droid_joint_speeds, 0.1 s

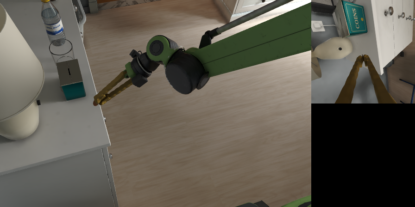R joints -27 30 142 46 69 -163, 616 484 944, 1 77 -64, 1 -64 -77, 1. Torso joints 223. Camera 58 525 1722, 52 -21 -83, -31 -95 5

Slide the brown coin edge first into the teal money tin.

[-0.19, -0.14, -0.64, -0.79, 0.08, 0.41, 1.00, 0.000]
